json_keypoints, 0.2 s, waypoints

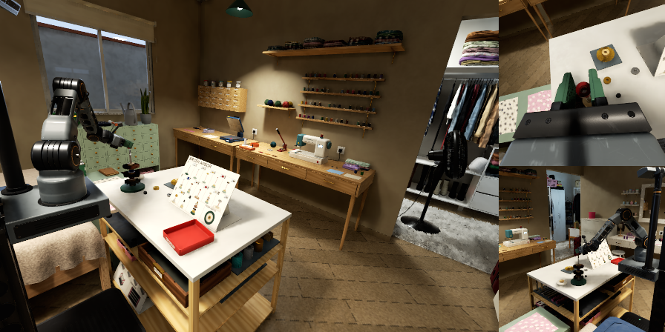R 455 392 1075, 91 -8 -41, -9 -100 -1, 24. Base. Camera -70 -1037 1428, 72 62 -31, 67 -74 8
{"arm": {"points": [345.9, 401.5, 1124.4, 456.8, 414.2, 1075.1, 452.8, 370.1, 1074.8]}, "base": [0.0, 0.0, 0.000]}

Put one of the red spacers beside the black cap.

{"arm": {"points": [343.8, 394.0, 1125.7, 454.2, 402.6, 1076.2, 451.2, 367.5, 1076.1]}}
